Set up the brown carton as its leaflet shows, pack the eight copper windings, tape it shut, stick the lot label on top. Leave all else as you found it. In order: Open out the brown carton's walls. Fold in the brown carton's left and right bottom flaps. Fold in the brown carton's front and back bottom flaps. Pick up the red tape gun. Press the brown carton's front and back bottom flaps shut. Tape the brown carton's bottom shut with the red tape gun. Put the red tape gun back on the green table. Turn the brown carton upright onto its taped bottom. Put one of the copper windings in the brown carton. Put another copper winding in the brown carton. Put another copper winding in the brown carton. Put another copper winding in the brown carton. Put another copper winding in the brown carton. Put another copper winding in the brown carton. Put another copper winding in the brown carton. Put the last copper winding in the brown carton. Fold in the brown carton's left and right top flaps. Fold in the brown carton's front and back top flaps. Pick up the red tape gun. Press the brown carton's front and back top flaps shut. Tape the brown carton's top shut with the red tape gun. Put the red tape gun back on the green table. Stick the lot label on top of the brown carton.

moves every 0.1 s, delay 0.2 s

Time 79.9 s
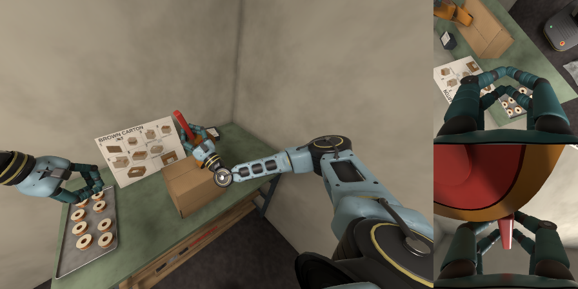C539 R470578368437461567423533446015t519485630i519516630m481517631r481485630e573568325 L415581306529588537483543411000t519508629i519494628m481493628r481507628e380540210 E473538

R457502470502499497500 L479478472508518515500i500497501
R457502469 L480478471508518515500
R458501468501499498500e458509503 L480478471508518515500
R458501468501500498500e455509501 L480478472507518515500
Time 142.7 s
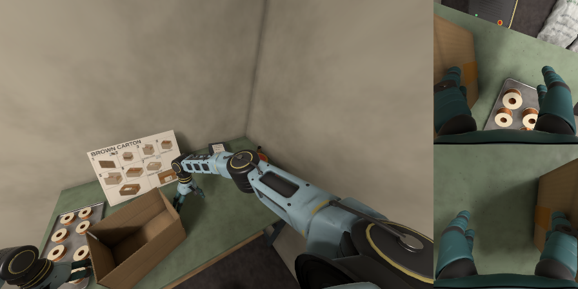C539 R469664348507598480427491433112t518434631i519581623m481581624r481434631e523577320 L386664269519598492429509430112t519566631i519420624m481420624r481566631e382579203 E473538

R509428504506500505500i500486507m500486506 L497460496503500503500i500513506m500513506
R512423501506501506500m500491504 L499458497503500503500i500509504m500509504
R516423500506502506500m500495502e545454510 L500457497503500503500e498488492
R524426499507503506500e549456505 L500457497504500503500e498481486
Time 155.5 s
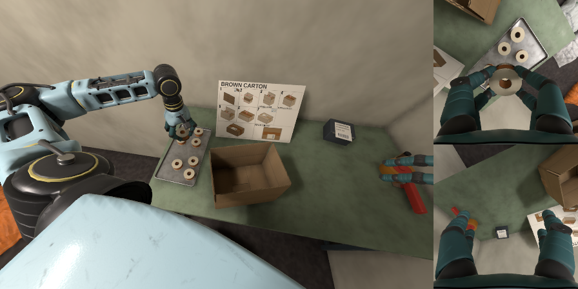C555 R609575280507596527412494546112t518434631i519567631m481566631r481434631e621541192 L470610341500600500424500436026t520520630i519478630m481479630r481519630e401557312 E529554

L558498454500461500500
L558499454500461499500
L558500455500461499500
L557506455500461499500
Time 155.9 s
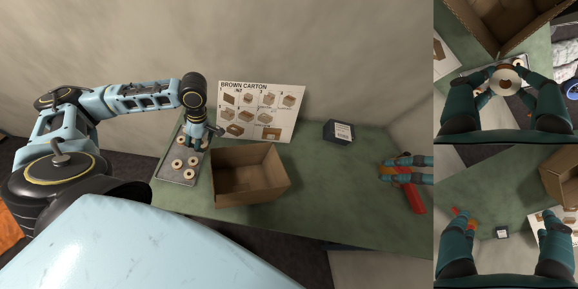C555 R609576280507596527412494547112t518434631i519567631m481566631r481434631e620541192 L487610328499600500455500411026t520520630i519478630m481479630r481519630e412563320 E529554

L553516457500463499500e563519514
L540537467500472499500e543516506
L524558480500482499500e522518498
L509573491e504524491
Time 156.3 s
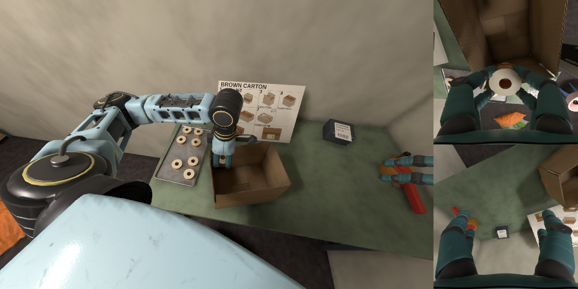C555 R609576279507596527412494547112t518434631i519567631m481566631r481434631e620541192 L509613312499600500503500400026t520520630i519478630m481479630r481519630e438573329 E529554

L501580497e496530486
L497582499
L496581500
L497572499
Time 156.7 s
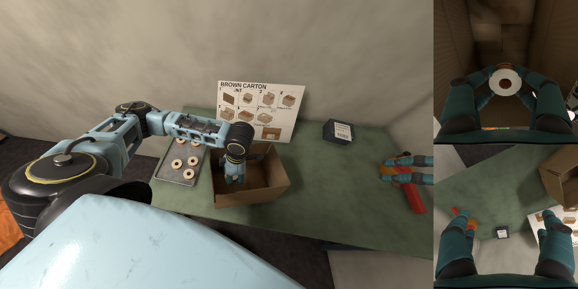C555 R609576279507596527412494546112t518434631i519567631m481566631r481434631e620541192 L514637308499600500514500401026t520520630i519478630m481479630r481519630e440582325 E529554

L497559500
L497537500
L497519500
hold
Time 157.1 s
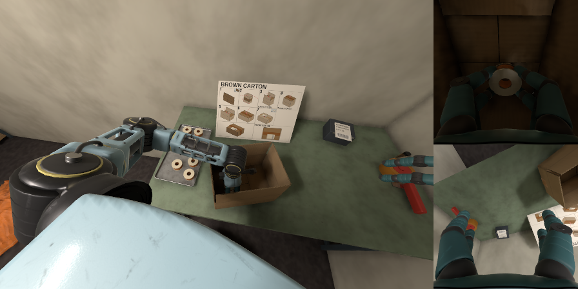C555 R609576279507596527412494546112t518434631i519567631m481566631r481434631e620541192 L514658308499600500514500401026t520520630i519478630m481479630r481519630e440589321 E529554

L497501500
hold
Li501541476m501540476r501462477
Li501541475m501540476r501462477
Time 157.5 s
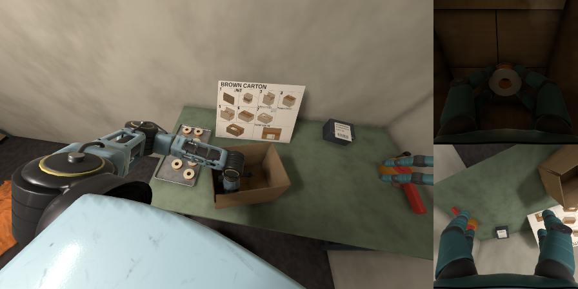C555 R609576279507596527412494546112t518434631i519567631m481566631r481434631e620541192 L513663308500600500514500401026t520520630i519478630m481479630r481519630e440590320 E529554

hold
L498499500
hold
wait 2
Lt499480492i501533484m501532484r501470485
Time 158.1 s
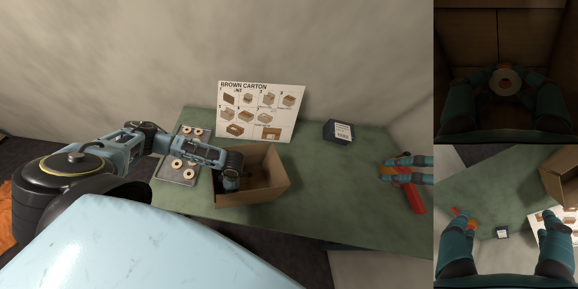C555 R609576279507596527412494546112t518434631i519567631m481566631r481434631e620541192 L513663308500600500514500401026t520520630i519478630m481479630r481519630e439590320 E529554

Lt500493498i500512496m500512496r500489496
L499498500t500501500i500499500m500499500r500501500
Lt500503500i500497500m500497500r500503500
L499497500t500505500i500495500m500495500r500504500
L499493499t499517500i500483500m500483500r500518500
L499471499t499519500i500482500m500482500r500521500
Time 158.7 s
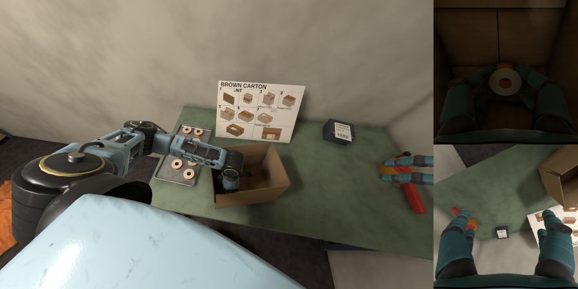C555 R609576279507596527412494546112t518434631i519567631m481566631r481434631e620541192 L513663309500600500514500401033t520524630i519475631m481476631r481523631e439590320 E529554

L499446499t499513500i500489500m500487500r500515500e496482511
L499427500t499504500m500495500r500506500e497475515
L499420500e500473516
L499418500r500499500e504473515
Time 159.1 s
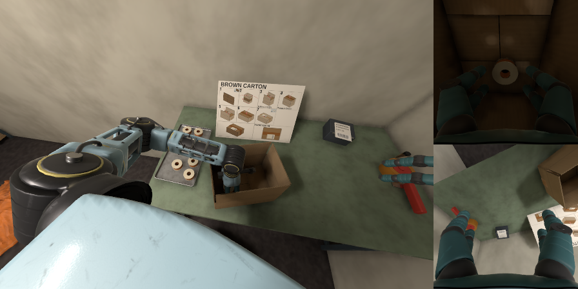C555 R609576279507596527412494546112t518434631i519567631m481566631r481434631e620541192 L513649308501600500514500401064t519540631i519460631m481461631r481540631e438586323 E529554

L496419500e505473514
L485425506499502501500
L470436513499504501500
L451457522500507501500
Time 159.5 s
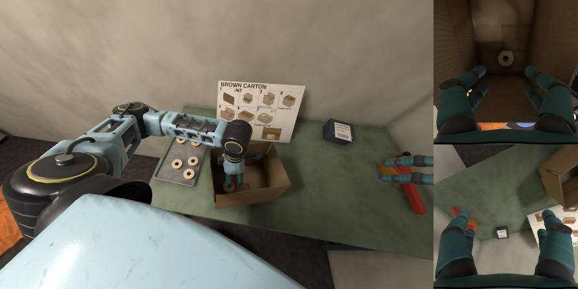C555 R609576279507596527412494546112t518434631i519567631m481566631r481434631e620541192 L513625309501600500514500401063t518539631i519461631m481461631r481540631e438579327 E529554

L436478528500509501500
L427492532500511501500
L423498534499511501500
L423500534500511501500
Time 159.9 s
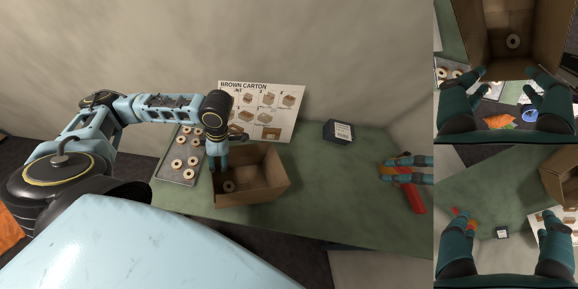C555 R609576279507596527412493546112t518434631i519567631m481566631r481434631e620541192 L494611317501600500504500400063t518539631i519461631m481461631r481540631e418567323 E529554

L425504534500511501500
L432518531500510501500
L440534527500508501500
L451553521500505501500
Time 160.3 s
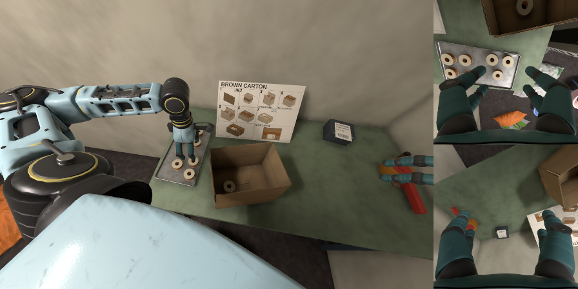C555 R609576280507596527412494546112t518434631i519567631m481566631r481434631e621541192 L472612327501600500492500400063t518539631i519461631m481461631r481540631e400556310 E529554

L461565517501503501500
L469573513501502501500
L474575510501502501500
L482572506
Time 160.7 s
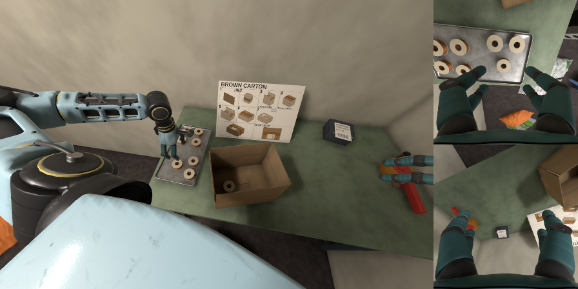C555 R609576280507596527412494546112t518434631i519567631m481566631r481434631e621541192 L456630335500600499486499401063t518539631i519461631m481461631r481539631e392550301 E529554

L490564503
L496543500
L500522498
L501507498
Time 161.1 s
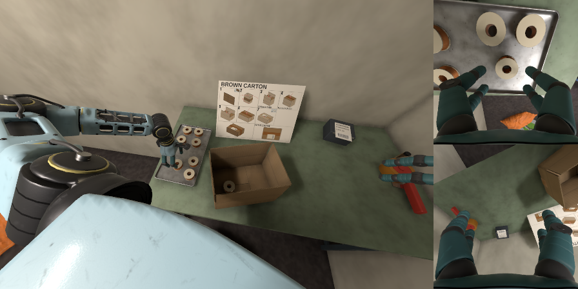C555 R609576280507596527412494546112t518434631i519567631m481566631r481434631e621541192 L450655337499600499485499401063t518539631i519461631m481461631r481539631e395558305 E529554

L501501498
hold
hold
hold
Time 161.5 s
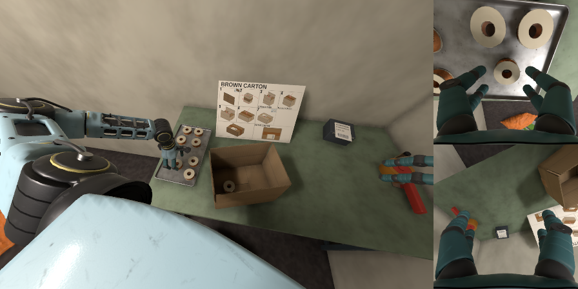C555 R609576280507596527412494546112t518434631i519567631m481566631r481434631e620541192 L450657337500600500485500401063t518539631i519461631m481461631r481539631e396559305 E529554

hold
L501499499
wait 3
L500507499t500495500i500505500m500505500r500495500
L500515499
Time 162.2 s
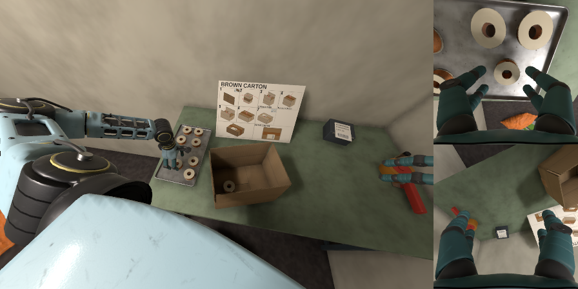C555 R609576280507596527412494546112t518434631i519567631m481566631r481434631e620541192 L450656337500600500485500401063t518539631i519461631m481461631r481539631e396559305 E529554

L500521499t500495500i500505500m500505500r500495500
L500521499t500495500i500505500m500505500r500495500
L499515499t500495500i500505500m500505500r500495500
Lt500495500i500505500m500505500r500495500
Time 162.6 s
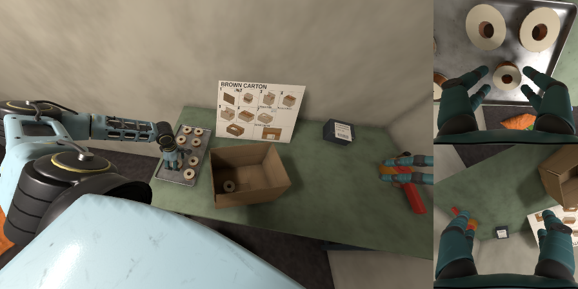C555 R609576280507596527412494546112t518434631i519567631m481566631r481434631e620541192 L450662337500600499485499401052t518534631i519465631m481466631r481534631e397562306 E529554

Lt500495500i500505500m500505500r500495500
Lt500495500i500505500m500505500r500495500
Lt500496500i500505500m500505500r500495500
Lt500496500i500505500m500505500r500495500
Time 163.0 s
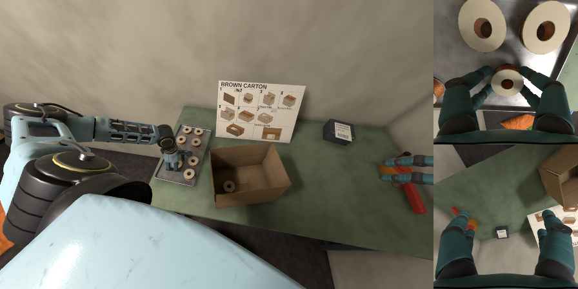C555 R609576280507596527412494546112t518434631i519567631m481566631r481434631e620541192 L450664337500600500485500401041t518528631i519471631m481471631r481529631e398563307 E529554

Lt500501500i500505500m500505500r500495500
Li500505500m500505500r500495500
Li500505500m500505500r500498500
L500495499i500505500m500501500r500501500
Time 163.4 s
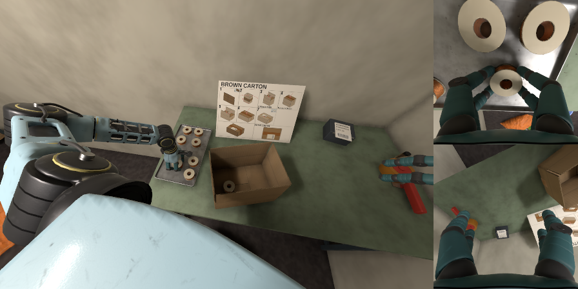C555 R609576280507596527412494546112t518434631i519567631m481566631r481434631e620541192 L450664337500600500485500401034t518526631i519476631m481476631r481525631e398563307 E529554

L501473499t500489498i500515495m500516495r500484495
L503448498t500478493i500530486m500531485r500467486
L510429496t500470487i500540475m500541475r500456475
L516422493500499500500t500473488m500539476
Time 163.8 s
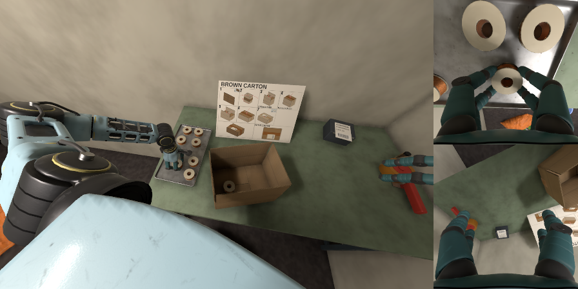C555 R609576280507596527412494546112t518434631i519567631m481566631r481434631e621541192 L451657337500600500485500401028t518524630i519480631m481480631r481523631e396559305 E529554

L523422491
L528424489t500476489i500538477
L532426488499498500500
L536430486499497500500
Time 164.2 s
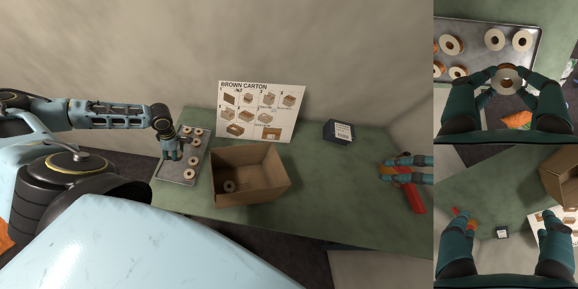C555 R609576280507596527412494546112t518434631i519567631m481566631r481434631e621541192 L456635336500600501486501401025t519522630i519481630m481481630r481522631e393552302 E529554

L547444482499496500500e520517528
L559461478500494500500e538529542
L569479475500492500500e555534551
L574490473500491500500
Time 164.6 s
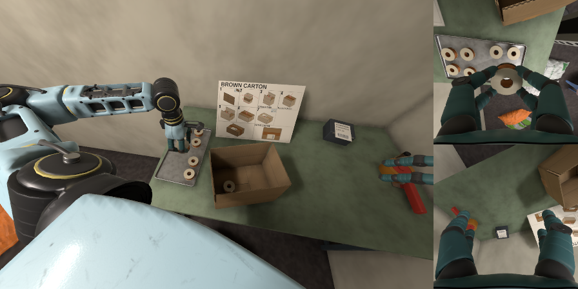C555 R609576280507596527412494546112t518434631i519567631m481566631r481434631e621541192 L472612330500600500491500400025t520521629i519481630m481481630r481522631e399555309 E529554

L576497472500491500500
L576498471500491499500
L576499470500491499500
L575500470500491499500e584509521
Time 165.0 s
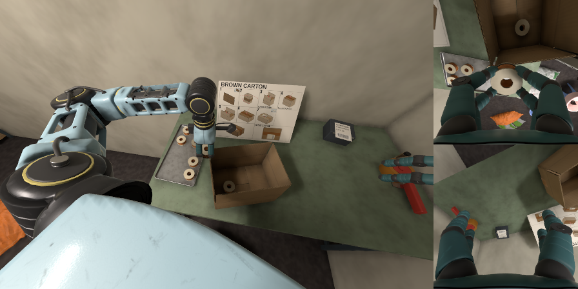C555 R609576279507596527412494547112t518434631i519567631m481566631r481434631e620541192 L497610321499600500501500400025t520521629i519481630m481481630r481522631e422567325 E529554

L572509472500491499500e577504513
L564522476501492499500
L545544483
L524562490
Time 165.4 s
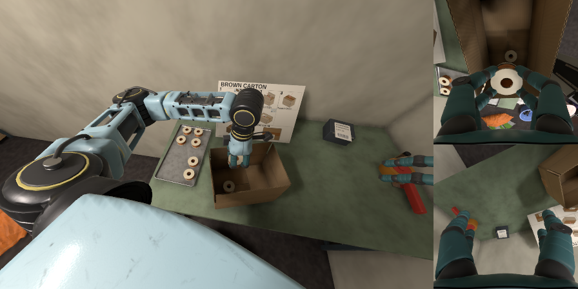C555 R609576279507596527412494547112t518434631i519567631m481566631r481434631e620541192 L521613313499600500512500401025t520521629i519481630m481481630r481522631e449570331 E529554

L507574496500499498500
L499579499
L497581500
L497579500
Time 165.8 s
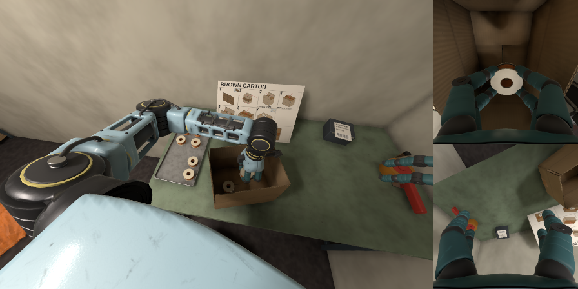C555 R609576279507596527412494546112t518434631i519567631m481566631r481434631e620541192 L528635310499600500514500401025t520521629i519481630m481481630r481522631e454580327 E529554

L498571499
L497558500
L497537500t498477490i501538477m501538476r501459475
Li501538477m501538476r501459475
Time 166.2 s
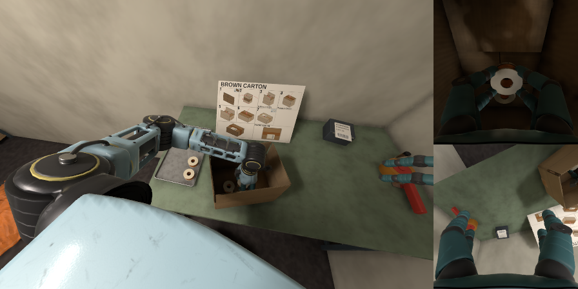C555 R609576279507596527412494546112t518434631i519567631m481566631r481434631e620541192 L528660310499600500514500401025t520521629i519481630m481481630r481522631e455589322 E529554

Li501538477m501538476r501459476
Li501538477m501538476r501459476
Li502538477m501538476r501460476
Li502538477m502538477r502459476
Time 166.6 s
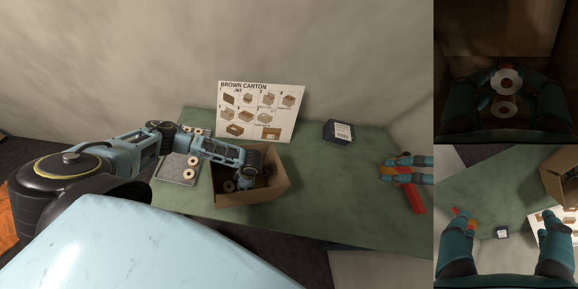C555 R609576280507596527412494546112t518434631i519567631m481566631r481434631e620541192 L528664310500600500514500401025t519522629i519481630m481481630r481522631e455591321 E529554

Lt499488496i501521491m501521491r501477491
Lt501500500i500499500m500499500r500499500
Lt500502500i500498500m500498500r500502500
L497500500t500504500i500496500m500496500r500504500
L497499501t499511500i500488500m500487500r500511500
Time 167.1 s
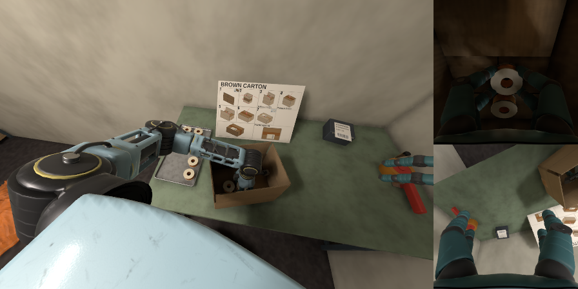C555 R609576280507596527412494546112t518434631i519567631m481566631r481434631e620541192 L528664310500600500514500401029t520523630i519478630m481479630r481524631e455591321 E529554

L498498500t499518501i500481500m500480500r500517500
L499483500t499516501i500484500m500483500r500514500
L499458500t500507501i500491500m500491500r500508500
L499435500t500500501r500502500e497477515
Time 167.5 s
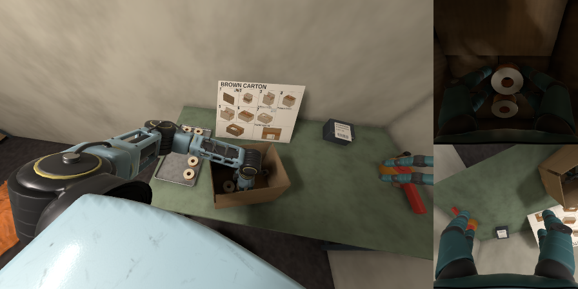C555 R609576279507596527412494546112t518434631i519567631m481566631r481434631e620541192 L528663310500600500514500401060t519539631i519464631m481463631r481537631e454590321 E529554

L499422499e499472517
L498418500e502470516
L498417499t500499500e505471514
L492420505499499501500e501472512
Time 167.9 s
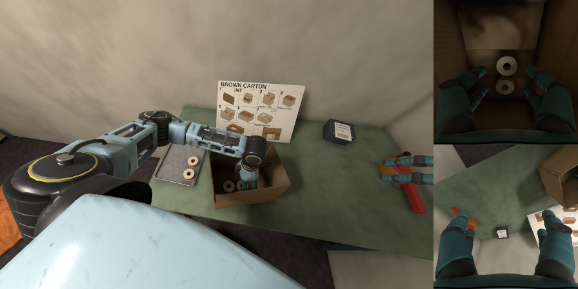C555 R609576279507596527412494546112t518434631i519567631m481566631r481434631e620541192 L528643310501600500514500401063t519540631i519461631m481461631r481539631e453585325 E529554

L482427513499498501500e490470512
L467443526500495501500e470464512
L452466538500493501500e450467507
L441485547500491501500
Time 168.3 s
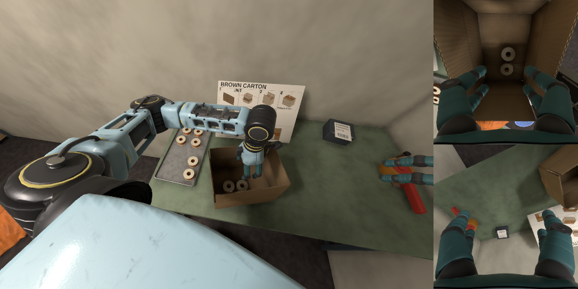C555 R609576279507596527412494546112t518434631i519567631m481566631r481434631e620541192 L525617313501600500516500401062t519539631i519461631m481461631r481539631e451575329 E529554

L436495552499490501500
L435498553499489501500
L435499553500489501500
L435500553500489501500
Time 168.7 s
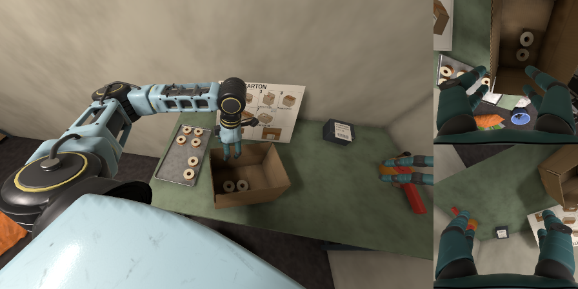C555 R609576279507596527412494546112t518434631i519567631m481566631r481434631e620541191 L504611330501600500527499404062t519539631i519461631m481461631r481539631e428565328 E529554

L435500553500490501500
L435499553500490501500
L435500553501490501500
L435500552501489501500
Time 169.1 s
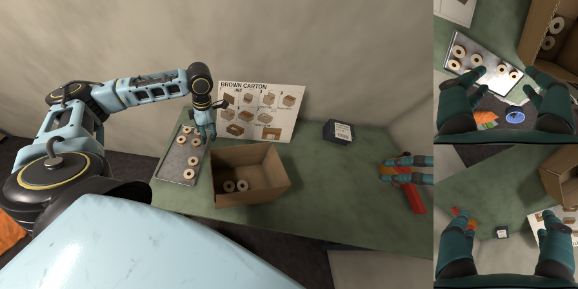C555 R609576279507596527412494546112t518434631i519567631m481566631r481434631e620541192 L485611346501600499537499407062t519539631i519461631m481461631r481539631e414562322 E529554

L435500552501489501500
L438506550501490501500
L444520546501490500500
L456539536501491500500
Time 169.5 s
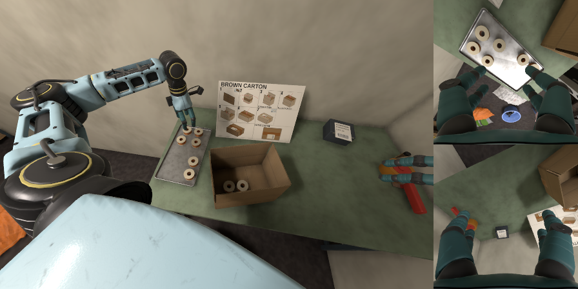C555 R609576279507596527412494546112t518434631i519567631m481566631r481434631e620541192 L464611364500600499549499413062t519539631i519461631m481461631r481539631e405558316 E529554

L473559521501493501500
L488573509501495501500
L497581501
L500580498501498500500
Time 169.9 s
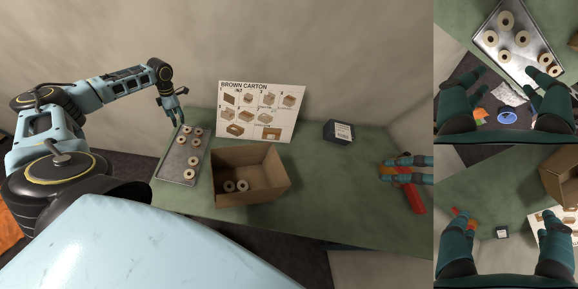C555 R609576279507596527412494546112t518434631i519567631m481566631r481434631e621541192 L450628375500600499557499418062t519539631i519461631m481461631r481539631e405561315 E529554

L501574498e517523507
L501557497502499500500
L501533498
L501514498
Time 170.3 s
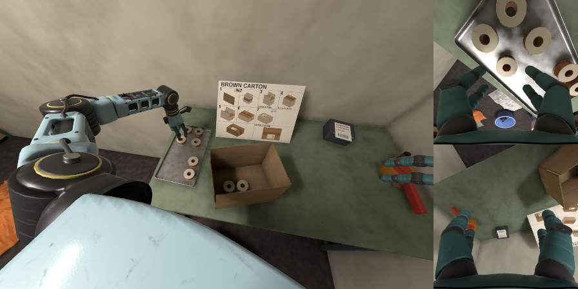C555 R609576279507596527412494546112t518434631i519567631m481566631r481434631e620541191 L449653375500600499559499419062t519539631i519461631m481461631r481539631e410569317 E529554

hold
hold
hold
L500507499t500495500i500505500m500505500r500495500
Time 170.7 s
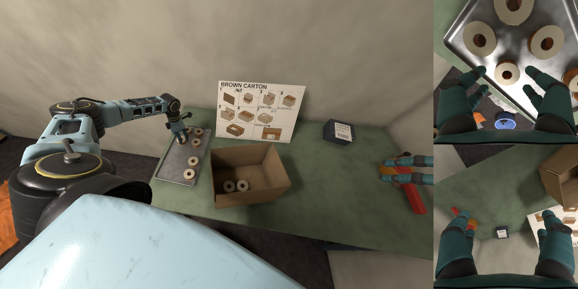C555 R609576279507596527412494546112t518434631i519567631m481566631r481434631e620541192 L450657375500600500559500419062t519539631i519461631m481461631r481539631e411570317 E529554

L500514499
L500520499i500505500m500505500r500495500
L501521499t500495500i500505500m500505500r500495500
L500515499t500495500i500505500m500505500r500495500
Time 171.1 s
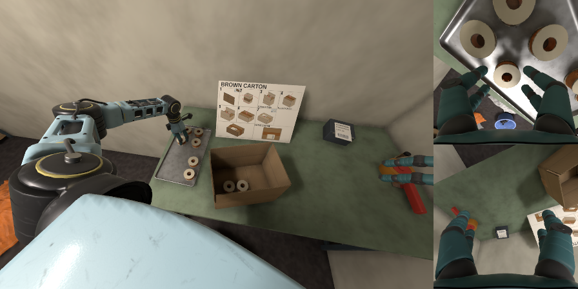C555 R609576279507596527412494546112t518434631i519567631m481566631r481434631e620541192 L450660375500600500559500419054t519535631i519465631m481465631r481535631e412572318 E529554

Lt500495500i500505500m500505500r500495500
Lt500495500i500505500m500505500r500495500
Lt500494500i500505500m500505500r500495500
Lt500494500i500505500m500505500r500495500
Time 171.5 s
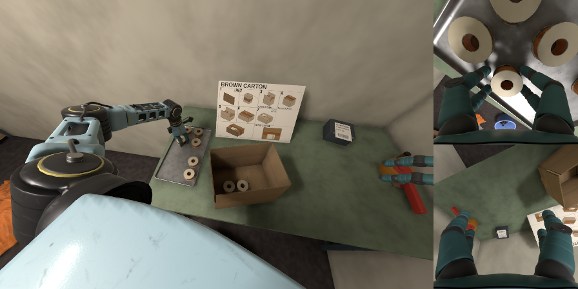C555 R609576279507596527412494546112t518434631i519567631m481566631r481434631e620541191 L450664375500600500559500419043t519529631i519470631m481470631r481530631e413573318 E529554

L500499499t500494500i500504500m500505500r500495500
Lt500494500i500504500m500505500r500495500
Lt500500499i500504500m500505500r500495500
Li500504500m500499500r500495500
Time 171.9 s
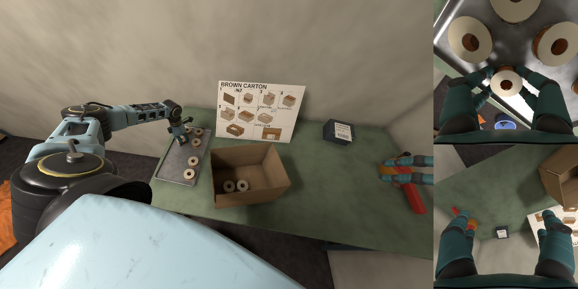C555 R609576279507596527412494546112t518434631i519567631m481566631r481434631e620541192 L450664375500600500559500419032t519522632i519475631m481475631r481525631e413573318 E529554

L500495499t500502500i500504500m500499500r500500499
L500471499i500499500m500501500r500499499
L500443499t500489497i500516495m500518495r500482494
L500421499500501500500t500477491i500532485m500534485r500466485
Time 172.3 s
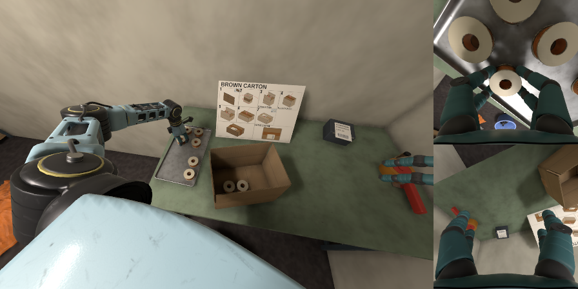C555 R609576279507596527412494546112t518434631i519567631m481566631r481434631e620541191 L450662375500600500559500419031t519524631i519477631m481474631r481525631e412572317 E529554

L500413498499502500500t500471485i500542475m500543475r500457475
L500411498499503500500t499474487i500540476m500541476
L502412497499504500500t499475488
L511420487499505500500r500460476
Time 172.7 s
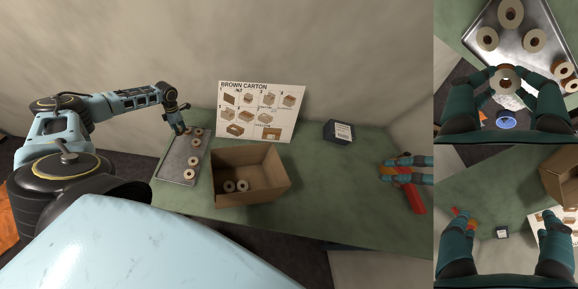C555 R609576279507596527412494546112t518434631i519567631m481566631r481434631e621541192 L450635375500600501558501418024t520519629i519479630m481479630r481521630e405563315 E529554

L523431474499507500500
L538454457499509500500
L550475445499511501500
L557491437499512500500e509502508
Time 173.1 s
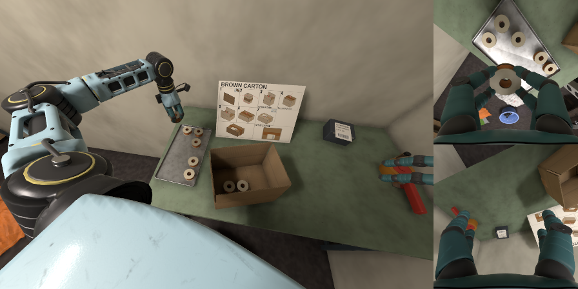C555 R609576279507596527412494546112t518434631i519567631m481566631r481434631e621541191 L456612369500600501552501414024t519519629i519479630m481478630r481521630e403557313 E529554

L560496434499513500500e515505513
L560498434499512500500
L560499433499512500500
L560499434499512500500
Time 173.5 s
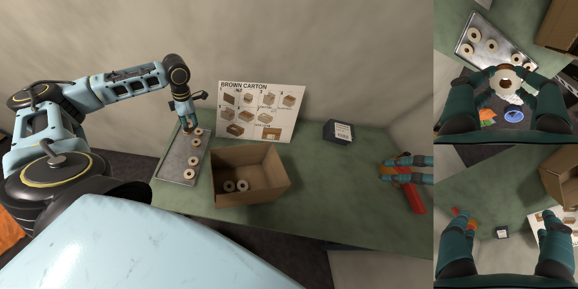C555 R609576280507596527412494546112t518434631i519567631m481566631r481434631e620541192 L476610348500600501539501408024t519519629i519479630m481478630r481521630e406558316 E529554

L560499433499513499500
L560499433499513499500
L559502434499512499500e564519523
L553515440499511499500e563521516
